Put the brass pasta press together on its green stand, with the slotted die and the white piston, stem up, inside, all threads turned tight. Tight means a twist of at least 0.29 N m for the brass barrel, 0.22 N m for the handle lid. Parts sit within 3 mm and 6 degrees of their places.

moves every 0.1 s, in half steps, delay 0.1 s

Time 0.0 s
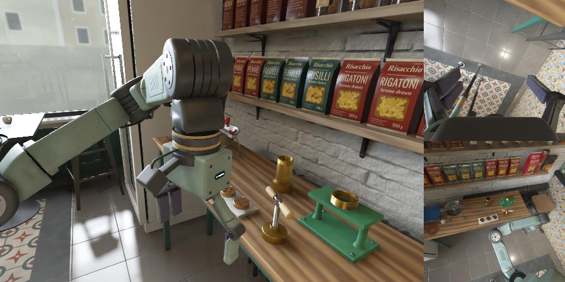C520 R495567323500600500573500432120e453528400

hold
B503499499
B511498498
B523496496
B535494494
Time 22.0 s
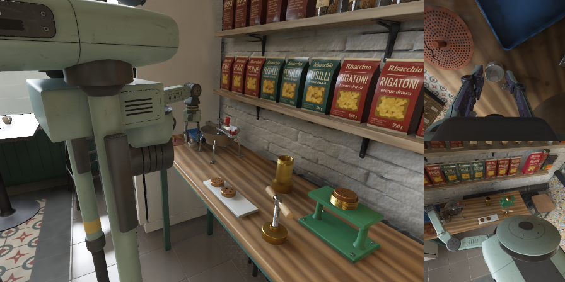C520 R477602541500600500600500493043e423549469

hold
hold
hold
hold
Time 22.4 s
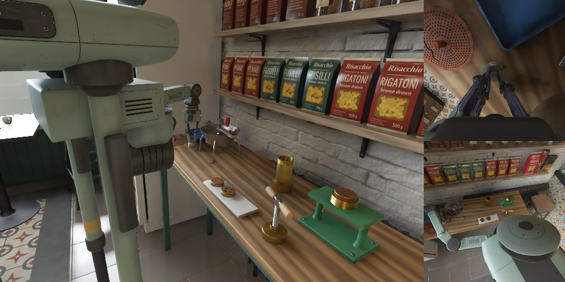C520 R477602541500600500600500493015e423549469

hold
hold
hold
R500486500
R500470500
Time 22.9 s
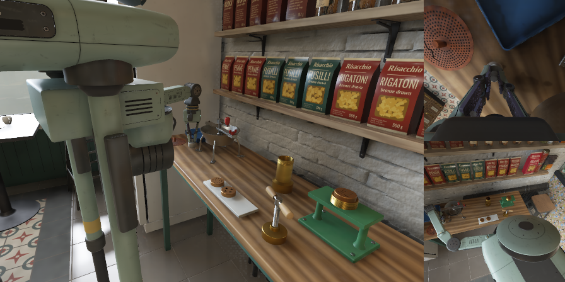C520 R477602541500600500600500493014e423549469

R500442500
R500420500
R500398500
R502390499
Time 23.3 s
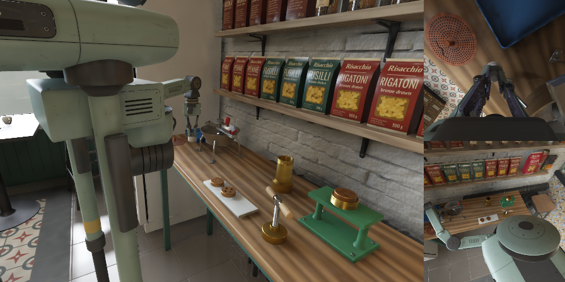C520 R477591541500600500600500493014e424543468

R504388494
R510388486
R520396472
R532402457
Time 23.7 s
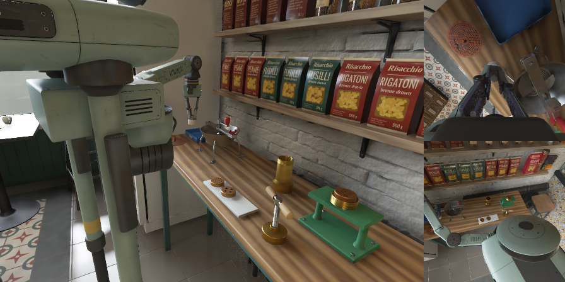C520 R478568539500600500600500493014e429532467

R541418441
R547428429
R553444420
R557458414
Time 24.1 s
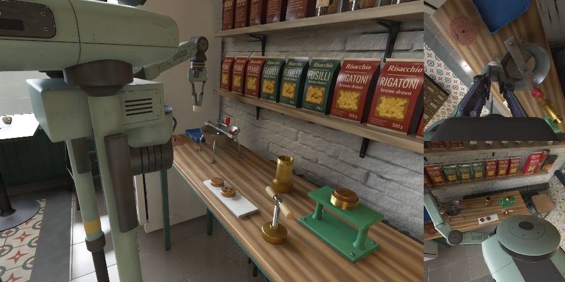C520 R486549528500600501600500493014e431522464

R560468411
R561476409
R563484408
R566490405
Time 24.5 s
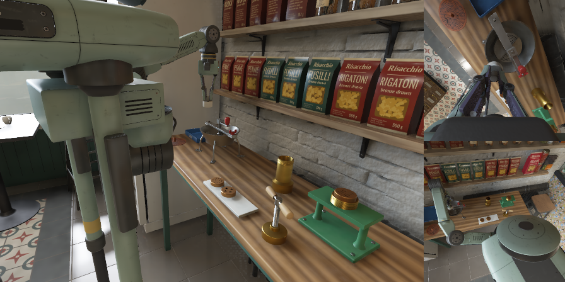C520 R498542509500600501600500493014e431517462

R566496405e516494503
R563498406
R563502406e527500510
R565506406e533500510
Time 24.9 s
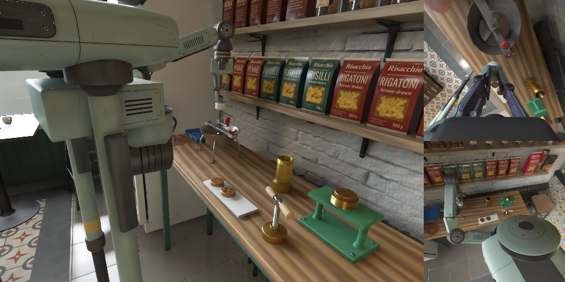C520 R512540490500600501600500493014e434514461

R565510407497502499500e536494506
R565510407
R563512406
R563514406
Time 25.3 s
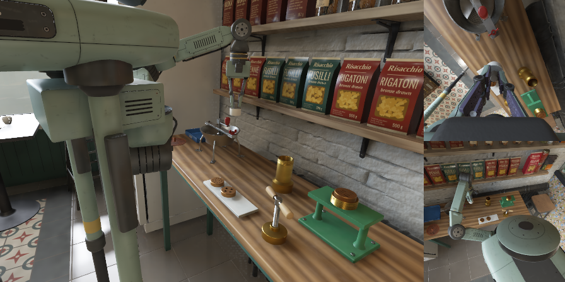C520 R525542470500600500600500492014e441513463

R563516408e563504512
R563518408e570508514
R567520407e581514514
R563520408e584514509
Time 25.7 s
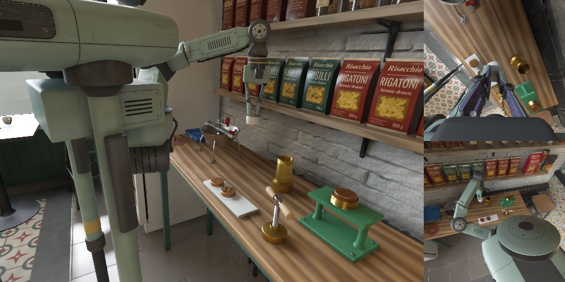C520 R537544452500600500600500492014e454512464

R561522409e582504499
R561522409e587508495
R563524406e597514492
R562526411e591510483
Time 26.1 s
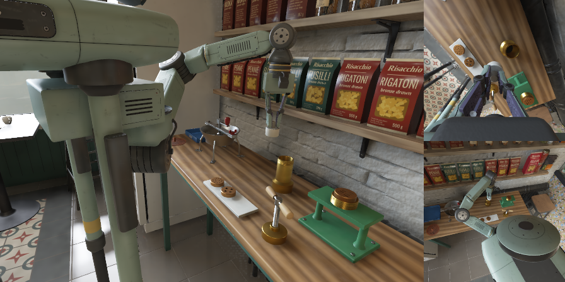C520 R552550430500600500600500492014e472513465

R562526411e594514478
R561526409e600524476
R561528409e596516466
R562530411
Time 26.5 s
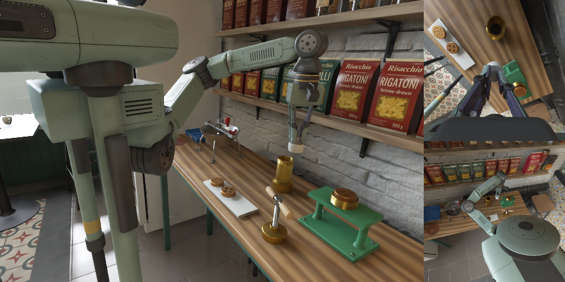C520 R565555411500600499600500492014e493517460

R560530411
R560530411
R556530419501500497500
R550528430
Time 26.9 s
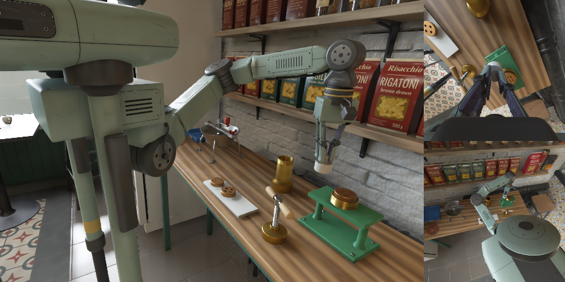C520 R578562392499600499600501492014e511518450

R535520450
R522514471
R511506488
hold
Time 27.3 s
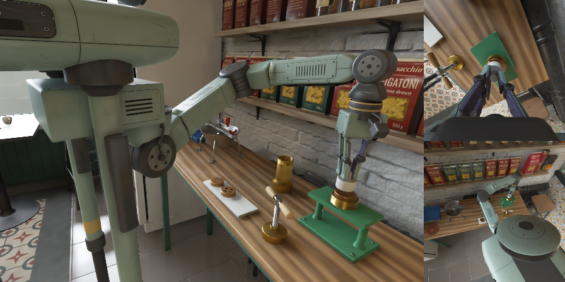C520 R586566380500600500600500492014e521519442

hold
hold
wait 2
R501502502
R503504503501500502500
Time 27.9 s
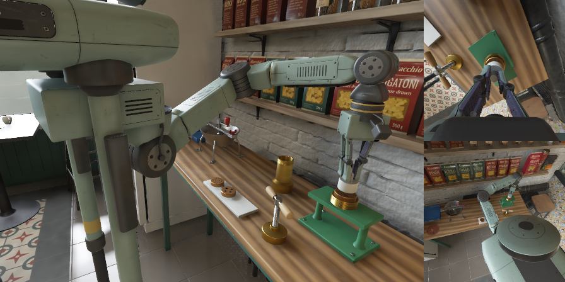C520 R586566380500600500600500492014e521519441

R503508501
R500510500
R498510501
R500510500
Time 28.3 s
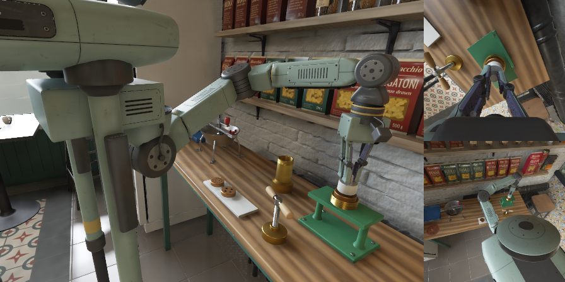C520 R587568380500600500600500492014e522520441

R500510500
R500510500
R500500500
hold
hold
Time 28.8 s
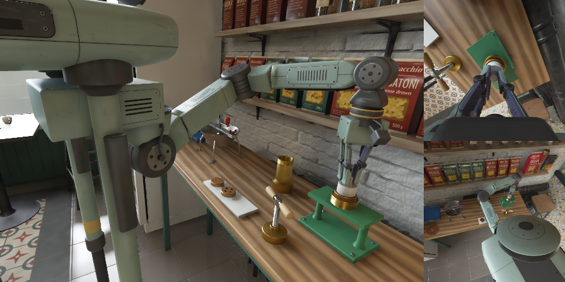C520 R587569380500600500600500492014e522521442

hold
hold
hold
R500500500500500500518
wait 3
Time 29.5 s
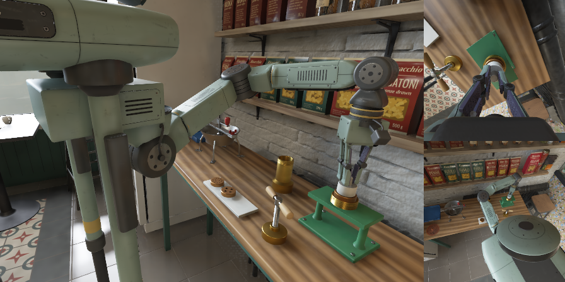C520 R587569380500600500600500492015e522521442

hold
hold
hold
hold
R500488500500500500540
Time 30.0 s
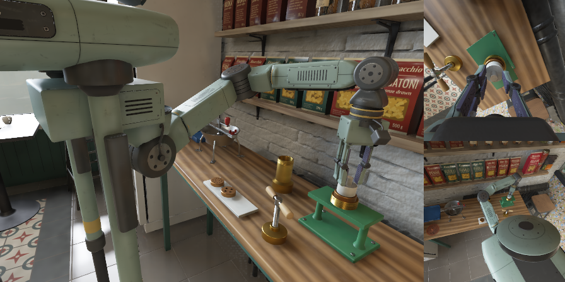C520 R587569380500600500600500492032e522521442

R500474500498500501540
R496464508499496498540
R491464524500490500540
R482478551500478500540e473504531
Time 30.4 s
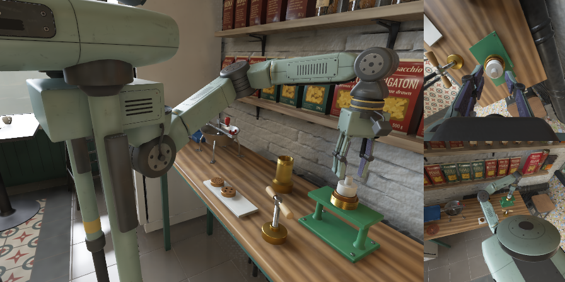C520 R586564382500600500600500494048e521519441

R474496579500466500500e462522554
R467514600500452500500e442520565
R464522610500442500500
R459528614501436502500
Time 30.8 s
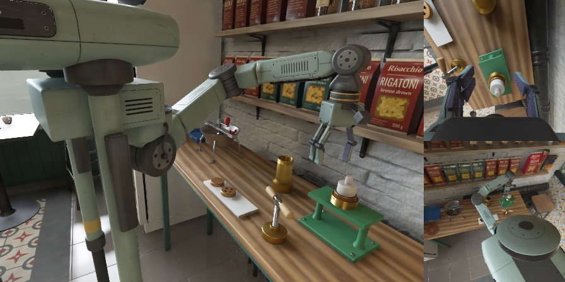C520 R581564399501600500598500522083e512521451

R461532613501434502500
R462536611501434502500
R462536611500438500500
R465534601500448500500
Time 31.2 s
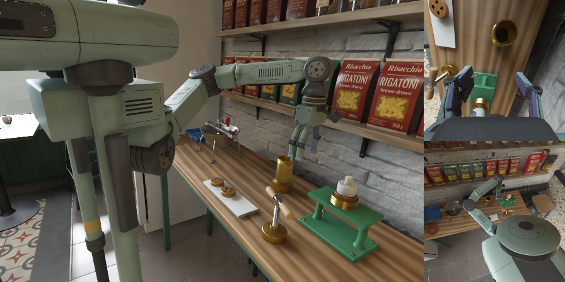C520 R572571422500600500577500564084e495522462

R472530584500460500500
R480524558501476502500
R488518534501488502500
R496508514
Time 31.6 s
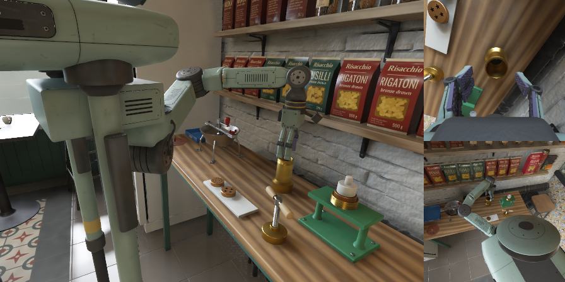C520 R567576437500600499559501581084e483524468

R499502504502498499500
hold
hold
R500510500
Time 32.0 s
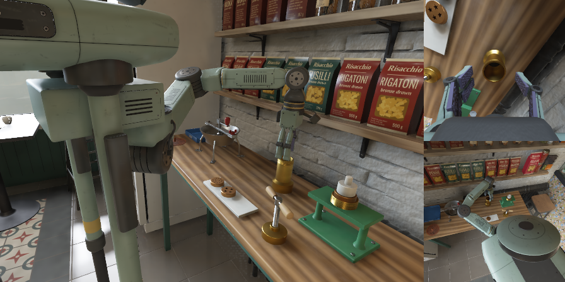C520 R567577439500600500557500582084e481525468

R498524501
R498542501
R500552500
R499544498
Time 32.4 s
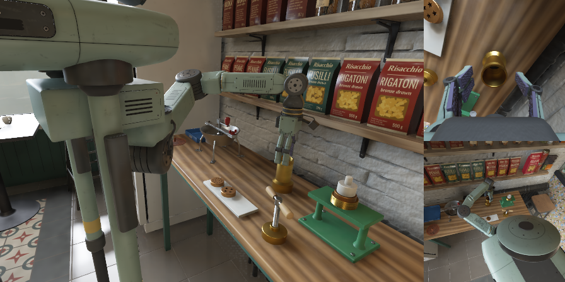C520 R566583439500600500557500582084e481527469

R500532500
R500514500500500500500
hold
hold
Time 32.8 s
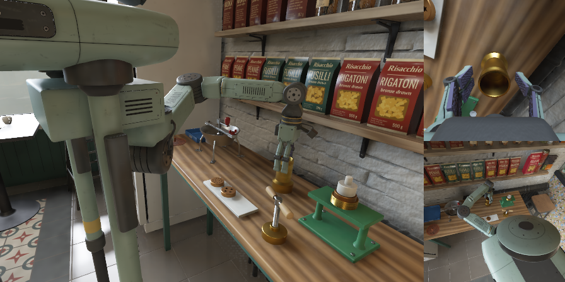C520 R566589439500600500557500582084e482530470

R500500500500500500460
R500500500500500500460
R500500500500500500460
R500500500500500500462
hold
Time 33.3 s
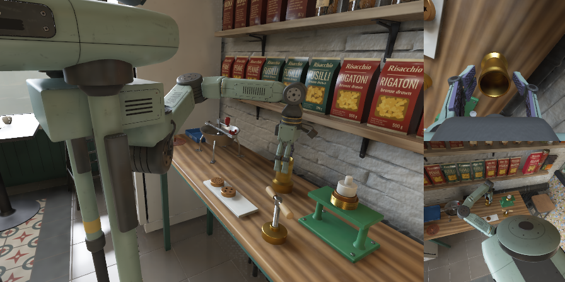C520 R566589439500600500557500582070e482530470

hold
hold
hold
hold
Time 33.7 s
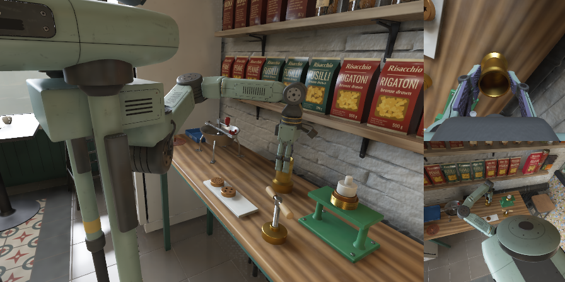C520 R566589439500600500557500582053e482530470

hold
R500488500
R499472498500496500500
R503440490500488500500
R507416478500480500500
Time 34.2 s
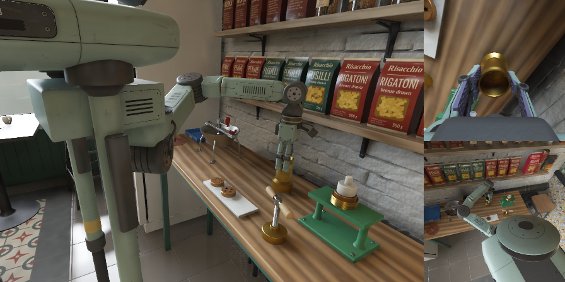C520 R566588439500600500557500582053e482529470

R516398461502472499500e529470479
R519396445502464499500e539470474
R523404433500458500500e545460465
R526412423500456500500e553466463
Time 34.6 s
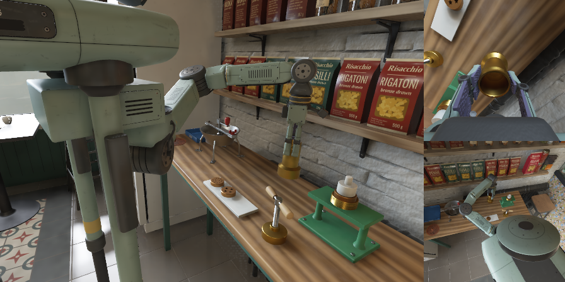C520 R568572433499600500542500591053e487522465

R528418416501454497500e557466457
R529426414501452497500e560472454
R530430411500452500500e563474449
R533436406500452500500e562472440
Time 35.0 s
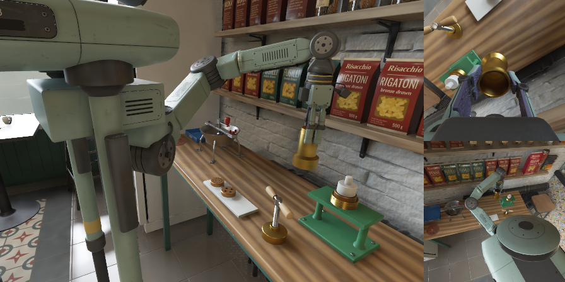C520 R574555417500600500511500599053e498515457

R532444404501456497500e564480440
R532448404501458497500e562482434
R531460407500464500500e562490434
R529476414500470500500e557502440
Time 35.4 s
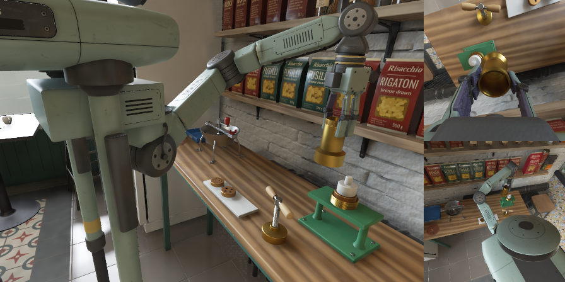C520 R582541395500600500473500596053e513511444

R522500435499480498500
R512522462499488498500
R504546486500494500500
R501562496
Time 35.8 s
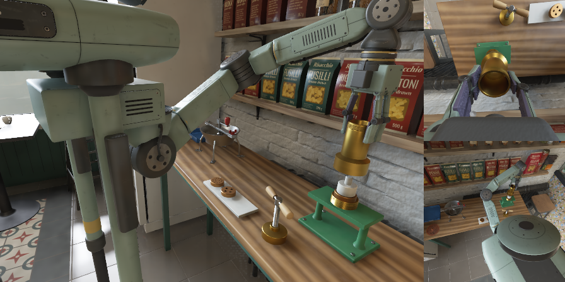C520 R587541381500600500458500591053e521511435

R500556500
R499534503
R498510501
hold
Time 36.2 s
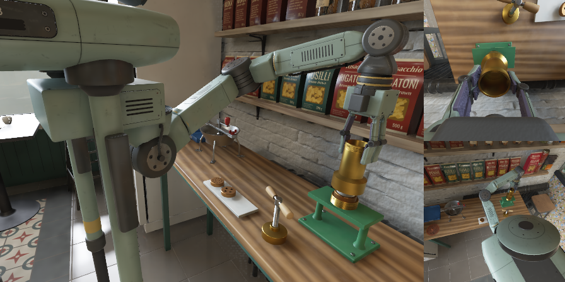C520 R587553380499600500457500590053e522516438

hold
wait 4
R498492501
hold
hold
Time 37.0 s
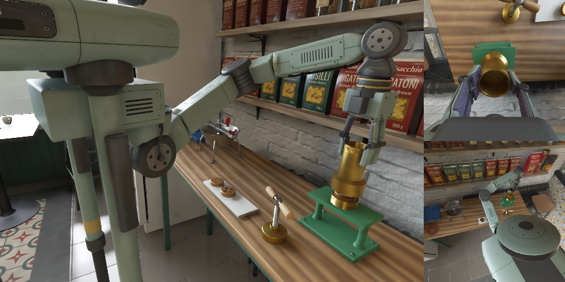C520 R587554380499600500458500591053e522516438

hold
R497496499
R497498499499500498500
R497500499
R500502500
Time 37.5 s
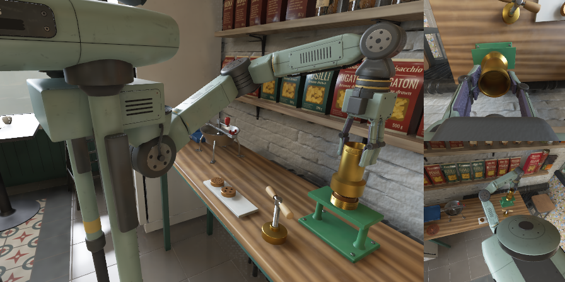C520 R587554380500600500458500591053e522516439

R500504500
R500506500
R498506501
R498506501
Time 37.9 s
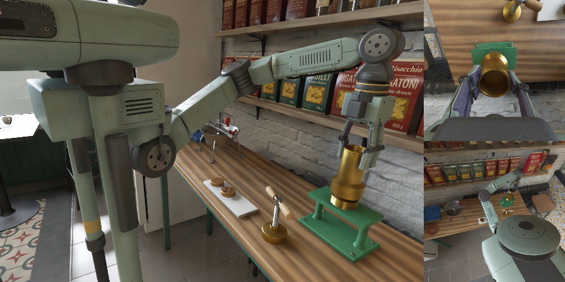C520 R587556380500600500458500591053e522517439

R499504498
R499504498
R499506498
R500506500
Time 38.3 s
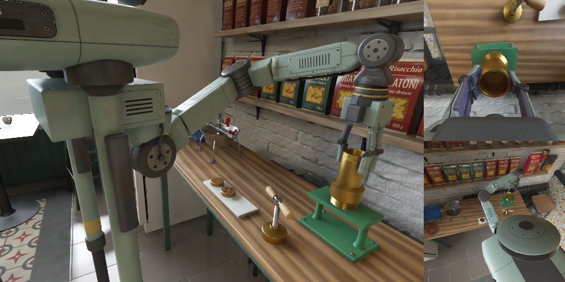C520 R587558380500600500458500591053e522518440

R500506500
R498506501
R498504501
R500504500
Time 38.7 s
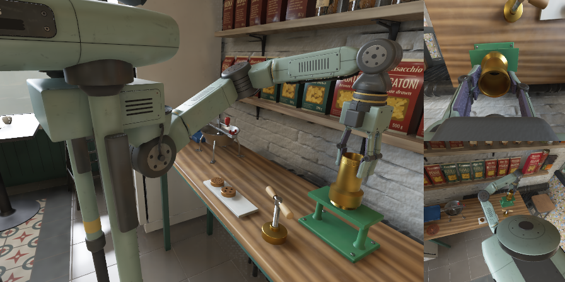C520 R587561380500600500458500591053e522519441

R499504498
R500494500
hold
hold
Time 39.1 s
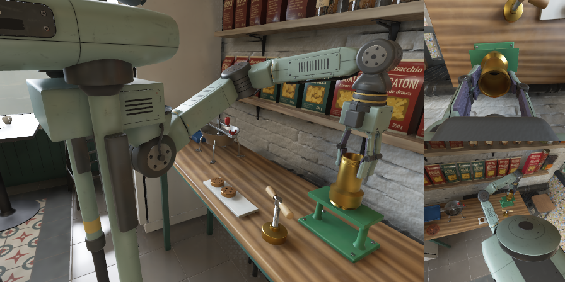C520 R587561380500600500457500591053e522519441

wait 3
R497496499
hold
R497496499500502500500
R497496499500508500500
R497496499500530500500
R497496499500558500500
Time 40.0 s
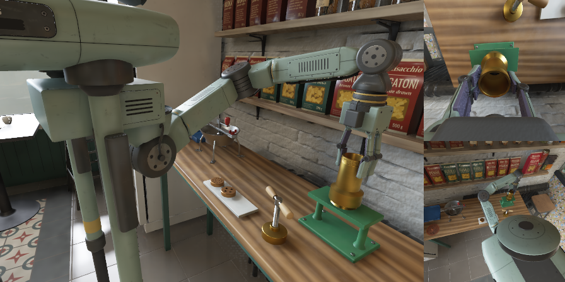C520 R587561380500600500459500591053e522519441

R497496499501582502500
R499496498501600502500
R499498498500608500500
R497498499500608500500
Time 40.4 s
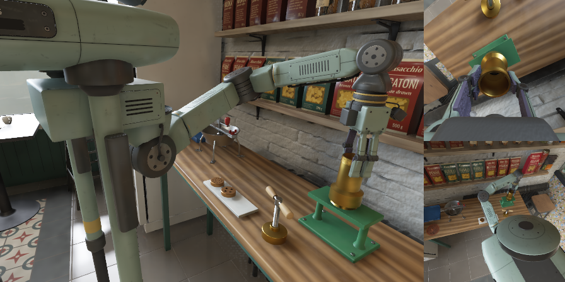C520 R587561380500600500502500600053e524523441

R499498498500606500500
R499498498500608500500e502504499
R499498498500608500500
R499498498501606502500e502504499
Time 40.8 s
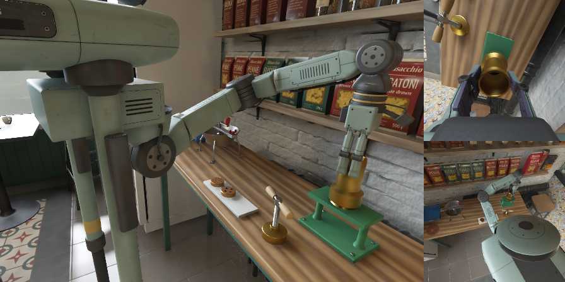C520 R587561380501600500572500570053e526527441

R499498498501606502500e498496501
R499498498498608501500
R499498498498606501500e498498501
R499498498501608502500e497494499
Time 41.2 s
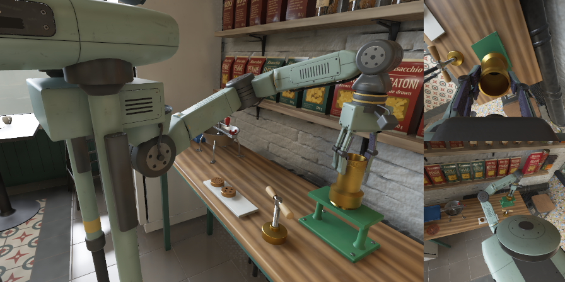C520 R587561380501600500600499491053e526528441

R499498498500608500500
R497498499500606500500e500502500
R497498499501606502500e497494499
R497498499501606502500
